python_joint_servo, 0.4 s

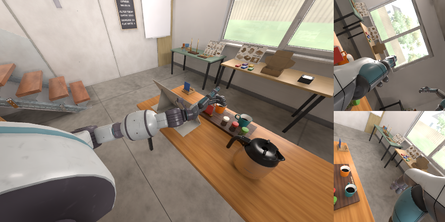R joints -27 140 48 78 123 -47 -3, 877 -273 1263, 0 0 -100, 89 45 0, 119, tips 21 -14 152, 30 130 154, 6 130 154. L joints 39 50 -30 125 6 -14 146, 670 95 1118, 28 -94 18, -96 -26 10, 0, tips 83 -118 98, 33 -101 130, 7 -105 137. Torso joints 478. Base. Head 39 41. Camera 182 53 1448, 58 48 -66, 64 -77 0
right.servo_j([-0.474, 2.435, 0.844, 1.356, 2.145, -0.828, -0.044])
right.gripper.move(0.119)
right.move_thumb(0.021, -0.014, 0.152)
right.move_index(0.030, 0.130, 0.154)
right.move_middle(0.006, 0.130, 0.154)
left.servo_j([0.684, 0.870, -0.530, 2.184, 0.111, -0.241, 2.546])
left.gripper.move(0.000)
left.move_thumb(0.083, -0.118, 0.098)
left.move_index(0.033, -0.101, 0.130)
left.move_middle(0.007, -0.105, 0.137)
torso.move(0.478)
base.move(0.000, 0.000, 0.000)
head.move(0.688, 0.723)

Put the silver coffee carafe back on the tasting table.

finish()
